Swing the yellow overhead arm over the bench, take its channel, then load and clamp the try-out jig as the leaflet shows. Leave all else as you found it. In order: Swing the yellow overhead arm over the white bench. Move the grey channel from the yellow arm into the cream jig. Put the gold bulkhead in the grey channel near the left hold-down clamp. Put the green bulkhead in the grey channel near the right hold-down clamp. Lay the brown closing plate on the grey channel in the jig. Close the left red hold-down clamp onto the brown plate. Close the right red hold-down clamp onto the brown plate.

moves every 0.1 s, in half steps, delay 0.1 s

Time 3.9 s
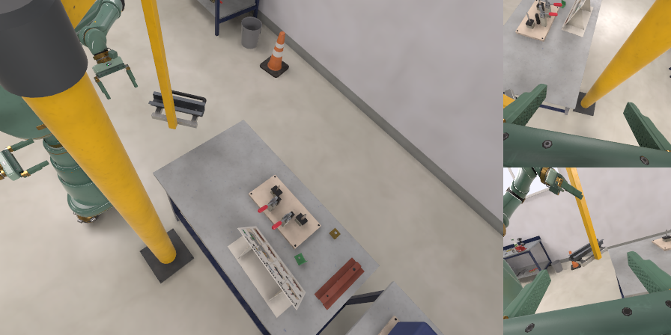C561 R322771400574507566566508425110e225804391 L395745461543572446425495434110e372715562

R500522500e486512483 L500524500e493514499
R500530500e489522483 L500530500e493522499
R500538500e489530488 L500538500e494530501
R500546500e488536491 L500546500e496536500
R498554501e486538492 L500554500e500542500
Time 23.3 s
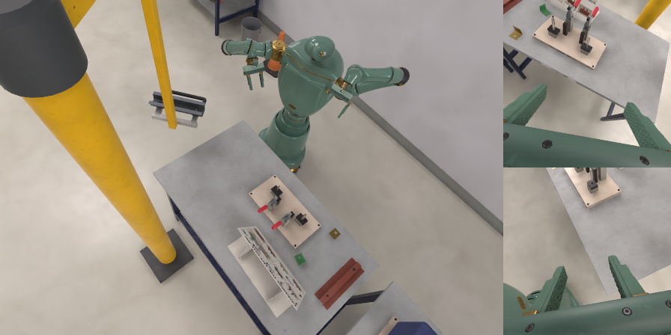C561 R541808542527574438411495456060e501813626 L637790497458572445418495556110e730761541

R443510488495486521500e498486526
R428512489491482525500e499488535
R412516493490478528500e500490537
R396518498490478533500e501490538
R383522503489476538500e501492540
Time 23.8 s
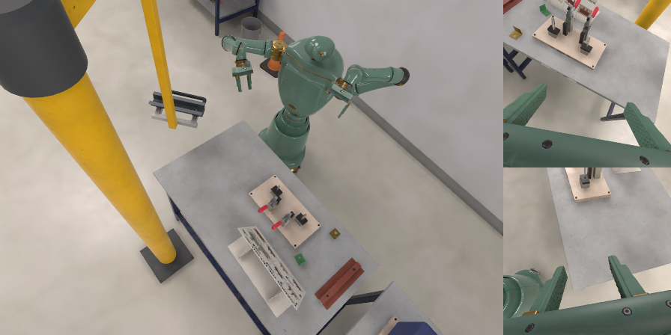C561 R522812539520576438423473443060e501810634 L637790497458572445418495556110e730761541

R372526513491476542500e504488548
R366530526492476543500e504492545
R361532537492478543500e506492549
R364536547495480541500e507496546
R370534558498482542500e508498544
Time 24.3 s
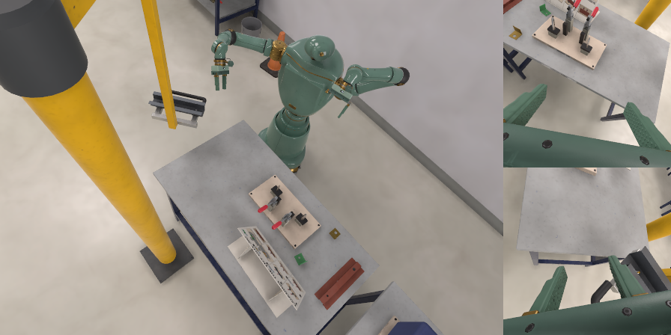C561 R486821547505576435453445431060e503808646 L637790497458572445418495556110e730761541

R381534563499482539500e508504539
R396532564501484536500e508504535
R413532561503488530500e507500533
R433524553504492525500
R451516540503494519500
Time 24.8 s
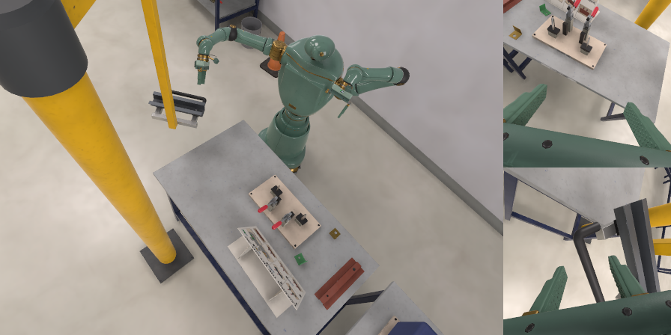C561 R460829563491577436481436426060e505808655 L637791497458572445418495556110e730761541

R472510524502496512500
R488504511
hold
hold
R488522477
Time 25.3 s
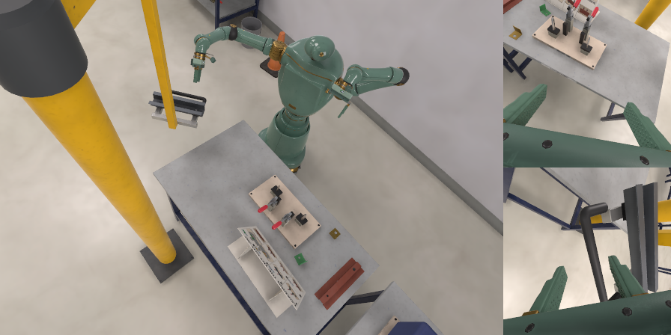C561 R456831566488577437486436425060e505809657 L637790497458572445418495556110e730761541

R472542454
R467554443
R473554446
R483548457
R490540465
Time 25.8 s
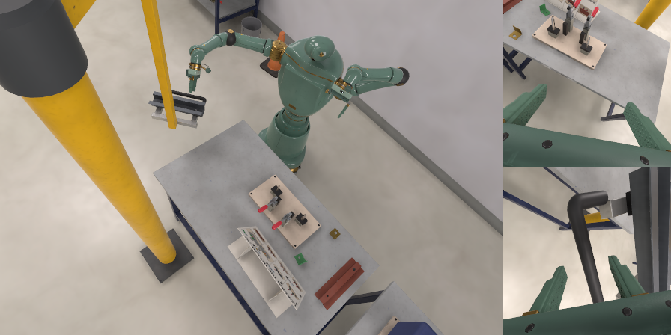C561 R450843554489577437486436424060e502811644 L637790497458572445418495556110e730761541

R494534472
R496526477
R498516488
R500504496
hold
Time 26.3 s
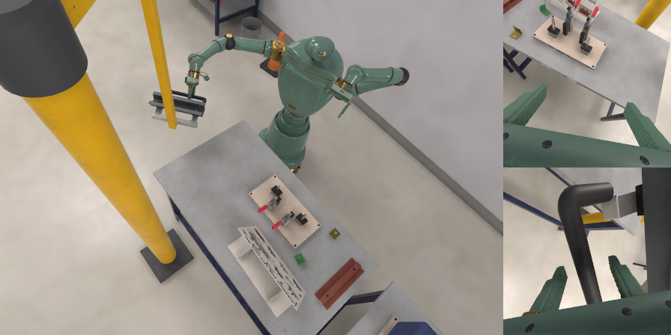C561 R449849549488577437486436425060e501813639 L637790497458572445418495556110e730761541

hold
R500498500500500500460
R500498500500500500460
R501500502500500500460
R500498500500500500478
hold
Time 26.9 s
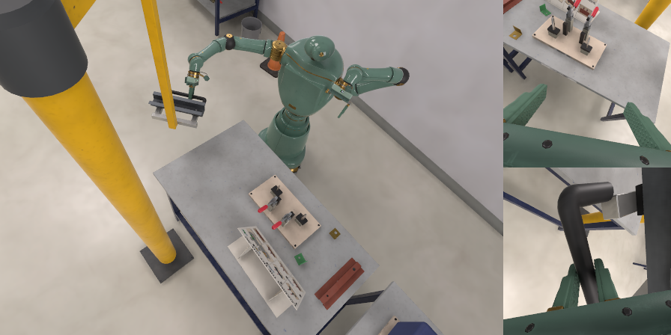C561 R449849549488577437486436425022e501813639 L637790497458572445418495556110e730761541

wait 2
R508498498500502500500
R519498497500504500500
R538500491500506500500
R558500484499508498500
R579500477499510498500
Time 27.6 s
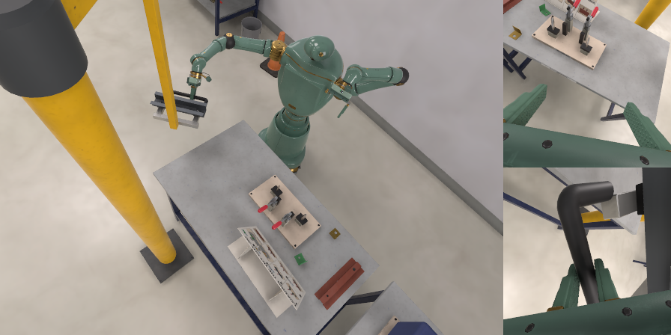C561 R454849547484577438483436425022e502813643 L636790497458572445418495556110e730761541

R594500471500512496500
R601500468500512496500
R601500463500512496500
R597502461500512496500
R598502458501512497500
